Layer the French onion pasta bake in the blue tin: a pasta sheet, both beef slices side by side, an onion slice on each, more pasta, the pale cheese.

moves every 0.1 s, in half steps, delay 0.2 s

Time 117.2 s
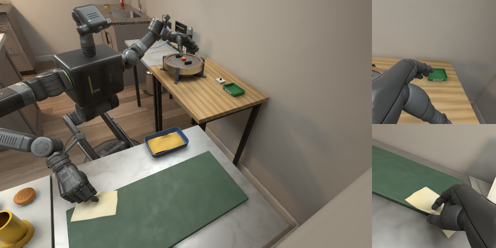C541 R430658330546589496548471417000t515544625i515572626m506544574r490540566l479539560e318610362 L510593512554567449424511436096t515512623i521394624m504394625r487393622l472396602e456590594

R497502503t502514494i503479495l501500497
Rt502516493i503479494m500500497r500500497
R497502505m500500497r500500497l501501498
R497500505m500500497l501500498
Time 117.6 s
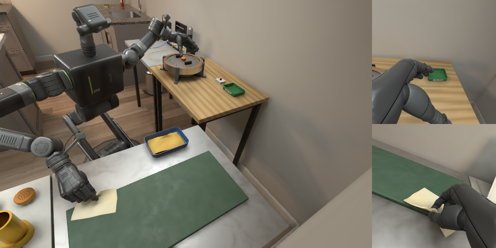C541 R430658330546589496548471417000t516550623i516566625m507544572r490540563l479539557e318610362 L510593512554567449424511436096t515512623i521394624m504394625r487393622l472396602e456590594

Rm500500497r500500497l500500498
R498500501m500500497l500500498
Rm500500497r500501497l500500498
R500496500m500500497l500501498
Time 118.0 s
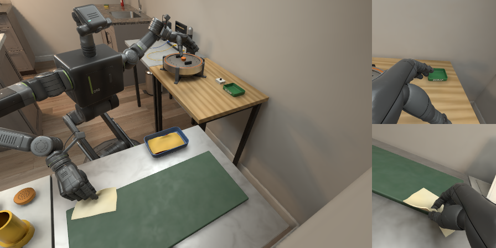C541 R429657331546589496548471417000t516551623i516566625m507544568r490540560l479540555e318610362 L510593512554567449424511436096t515512623i521394624m504394625r487393622l472396602e456590594

R500486497m500500497l500501498
R502472496m500500497r499501498
R505454496500498500500m500501498l500501499
R510438496499494498500m500501498r500501499l500501499
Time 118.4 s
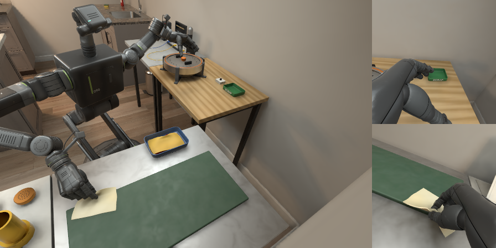C541 R429657330546589496548472417000t516550623i516565625m507544565r490541557l479541552e318610362 L510593512554567449424511436096t515512623i521394624m504394625r487393622l472396602e456590594

R520422504497492497500r500502499
R530416516497490497500e517470496 Le498500501
R545416533497490497500i503481494
R556424549496488498500
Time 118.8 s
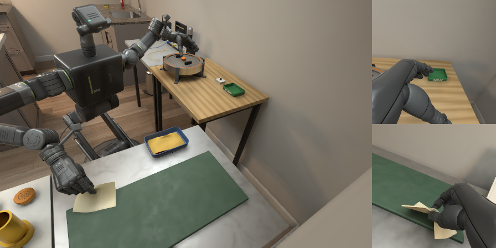C541 R432643331547588497551470419000t516550623i516565625m507545563r490543556l478542551e319606362 L510592512554567449424511436096t515512623i521394624m504394625r487393622l472396602e456590594

R565440565496488498500
R570454574497488497500
R571468579497488497500e562466491
R571480581496488495500e567466495
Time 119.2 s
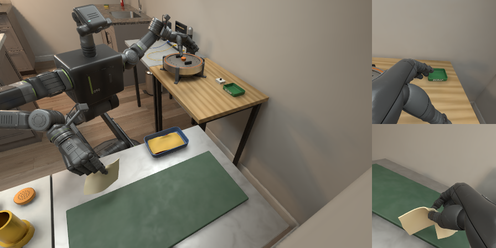C541 R444628342548587499557467424000t516550623i516565625m507545563r490543556l478542551e329599360 L510593512554567449424511436096t515512623i521394624m504394625r487393622l472396602e456590594

R569488583496490495500
R568494584497490497500
R569498586497488497500
R569502586496488495500
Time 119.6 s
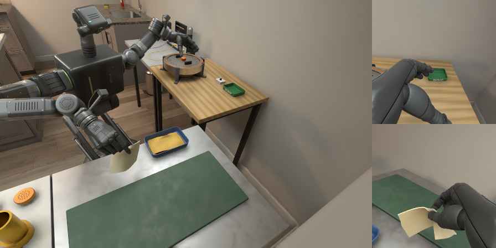C541 R459625359551586500562464430000t516550623i516565625m507545563r490543556l478542551e344593359 L510593512554567449424511436096t515512623i521394624m504394625r487393622l472396602e456590594

R566506585496488495500e584486509
R564510582496490498500e587484514
R561512577499494498500e587490517
R556514570499496498500
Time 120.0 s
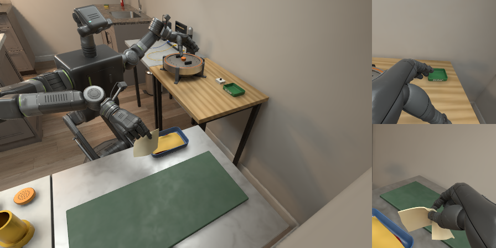C541 R472625375552585502566461436000t516550623i516565625m507545563r490543556l478542551e357591360 L510593512554567449424511436096t515512623i521394624m504394625r487393622l472396602e456590594

R546512556
R535510544
R523506530
R513504518
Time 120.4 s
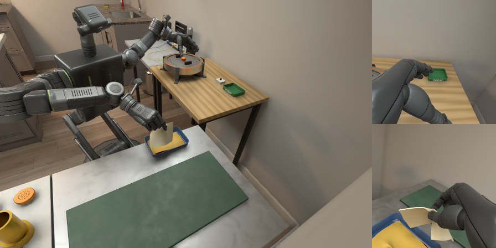C541 R484628389552585503568460438000t517550623i516565625m507545563r490543556l478542551e373589364 L511593513554567449424511436096t515512623i521394624m504394625r487393622l472396602e456590594

hold
hold
hold
hold
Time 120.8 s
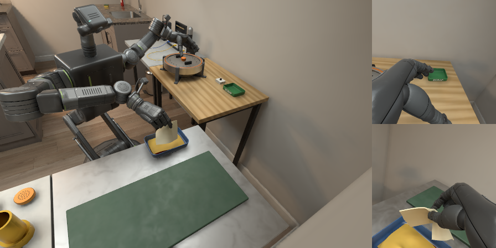C541 R488630394552585503568460438000t517550623i516565625m507545563r490543556l478542551e379590365 L511593513554567449424511436096t515512623i521394624m504394625r487393622l472396602e456590594

hold
R496498498
hold
hold
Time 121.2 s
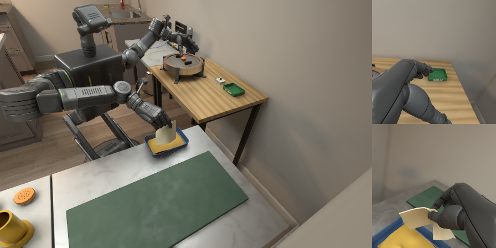C541 R488630394553585503568460438000t517550623i516565625m507545563r490543556l478542551e379590365 L511593513554567449424511436096t515512623i521394624m504394625r487393622l472396602e456590594

hold
hold
hold
hold
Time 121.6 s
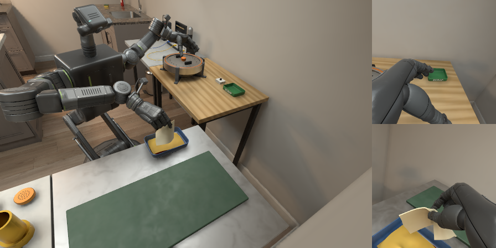C541 R488630394553585503568460438000t517550623i516565625m507545563r490543556l478542551e379590365 L511593513554567449424511436096t515512623i521394624m504394625r487393622l472396602e456590594

hold
hold
R497508500
R497518503499500498500
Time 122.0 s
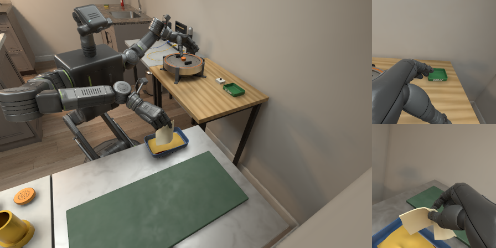C541 R488630394553585503568460438000t517550623i516565625m507545563r490543556l478542551e379590365 L511593513554567449424511436096t515512623i521394624m504394625r487393622l472396602e456590594

R496528501
R496532501
R495534504
R494530508
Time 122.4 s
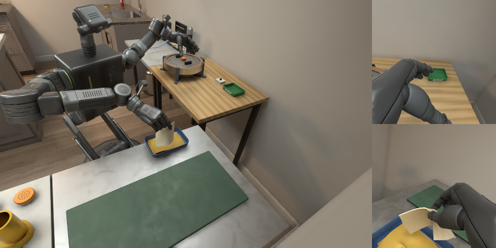C541 R488633394553585502568459439000t517550623i516565625m507545563r490543556l478542551e379592365 L511593513554567449424511436096t515512623i521394624m504394625r487393622l472396602e456590594

R491530514e507514499
R489528515e504508499
R486526517
R486526517
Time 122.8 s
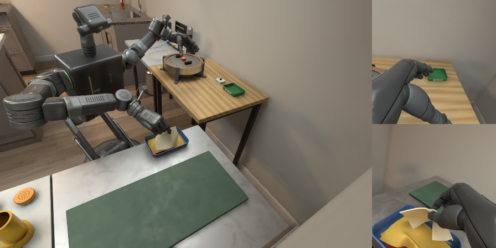C541 R487640395553585502568459438000t517550623i516565625m507545563r490543556l478542551e380596364 L511593513554567449424511436096t515512623i521394624m504394625r487393622l472396602e456590594

R487526519
R489524518
R491522514
R492516509
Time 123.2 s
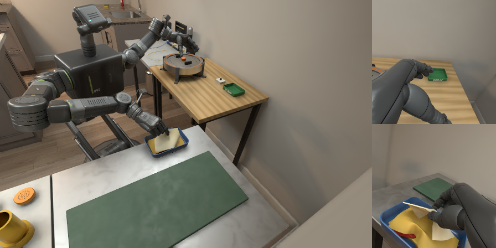C541 R484646399553585502568459439000t517550623i516565625m507545563r490543556l478542551e382599364 L511593513554567449424511436096t515512623i521394624m504394625r487393622l472396602e456590594

R494510505
hold
hold
hold
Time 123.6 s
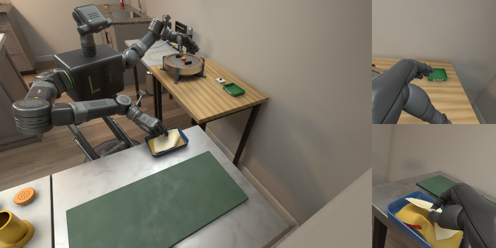C541 R483650402553585502568459439000t517550623i516565625m507545563r490543556l478542551e383601364 L511593513554567449424511436096t515512623i521394624m504394625r487393622l472396602e456590594

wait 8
R497496500
R492490499
R484484500
R480478501
R477476504
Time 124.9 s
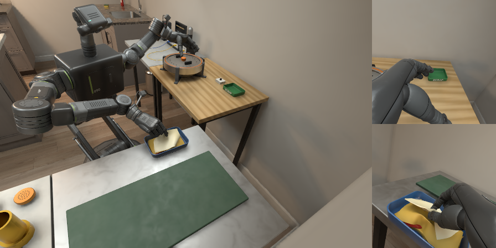C541 R482649401553585502568459438000t517550623i516565625m507545563r490543556l478542551e382600364 L511593513554567449424511436096t515512623i521394624m504394625r487393622l472396602e456590594

R480476504
R481478503
R484482500
R487488501
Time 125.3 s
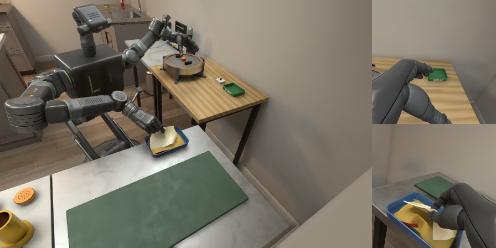C541 R479645402553585502568459438000t517550623i516565625m507545563r490543556l478542551e380598363 L510593513554567449424511436096t515512623i521394624m504394625r487393622l472396602e456590594

hold
hold
hold
hold
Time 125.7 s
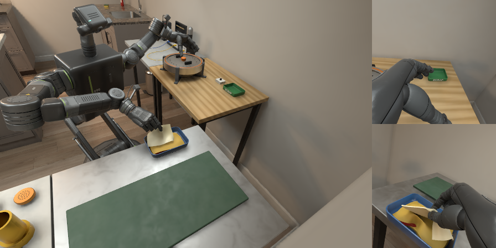C541 R477643402553585502568459439000t517550623i516565625m507545563r490543556l478542551e378597363 L510593513554567449424511436096t515512623i521394624m504394625r487393622l472396602e456590594

hold
hold
hold
hold
hold
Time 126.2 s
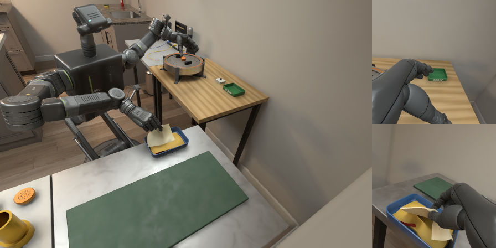C541 R477643402553585502568459439000t517550623i516565625m507545563r490543556l478542551e378597363 L511593513554567449424511436096t515512623i521394624m504394625r487393622l472396602e456590594

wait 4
R503504503
R508512506502498499500
R514518509502496499500
R515520508500494500500
R515520505500494500500
R513520499500494500500
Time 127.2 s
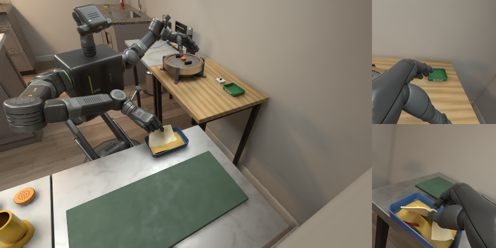C541 R479646404553585504569459440000t517550623i516565625m507545563r490543556l478542551e381599364 L511593513554567449424511436096t515512623i521394624m504394625r487393622l472396602e456590594

R512516495500494500500
R512512492
R509506489500498500500
R503502492
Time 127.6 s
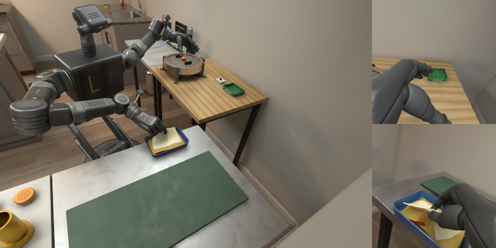C541 R482650404553585506571460443000t517550623i516565625m507545563r490543556l478542551e382602364 L511593513554567449424511436096t515512623i521394624m504394625r487393622l472396602e456590594

R500498494
hold
hold
hold
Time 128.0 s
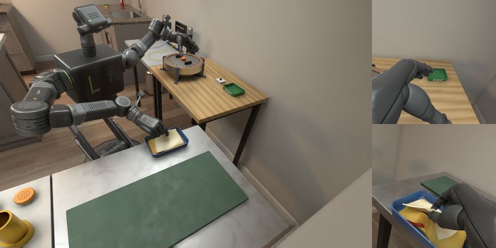C541 R484651403553585506572460443000t517550623i516565625m507545563r490543556l478542551e382602364 L511593513554567449424511436096t515512623i521394624m504394625r487393622l472396602e456590594

R500494497t500512494i501484494m500499501r500500501l500500501
R505490496t499496499i500493497m500499505r500500503
R503486497t499481501i500503500m500499508r500498507l500499504e503488503
R498486504t499474502i500507501m500499509r500497508l501498505e503486503
R494482508t499474501i499510502r500498506e498484501
R489480512t500487500i500505500r500499503
